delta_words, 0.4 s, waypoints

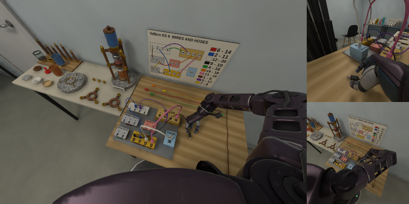R 211 612 196, 3 80 -60, -100 0 -5, 15, tips 13 20 104, 13 59 105, 5 37 62, -9 33 55, -18 33 50. Base. Head -5 57. Camera 646, 0 84 54, 100 0 0

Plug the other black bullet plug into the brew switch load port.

R left 9 down 20 near 1 ccw 3 close 1t500500501i500500501m500500501r500501499l500500500 B500500500 E499500
